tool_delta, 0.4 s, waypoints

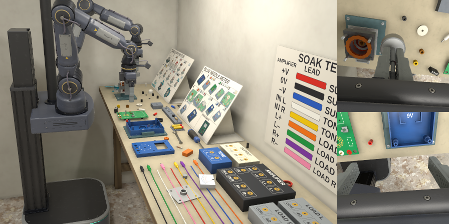R -169 478 1553, 0 100 0, 29 0 -96, 110. L -175 446 2004, 0 100 0, 35 0 -94, 9. Base. Camera 646, 1 34 94, 100 -3 0

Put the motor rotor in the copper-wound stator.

R500500500500500500500 L461425488501499491492 B500500500
